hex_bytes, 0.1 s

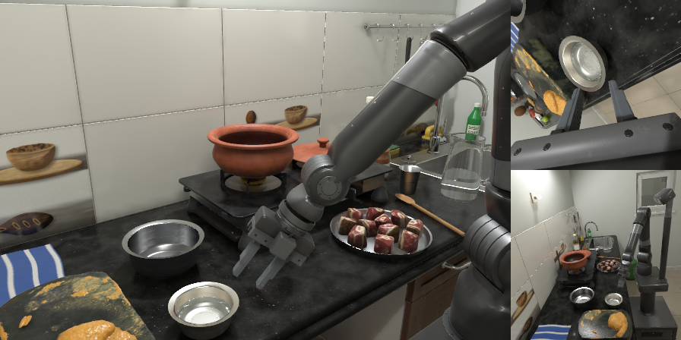R -9 429 642, -56 83 -2, 83 56 4, 40. Camera 551, 0 33 94, 100 0 0

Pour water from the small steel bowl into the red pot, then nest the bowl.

81781A86F7D580780BA22
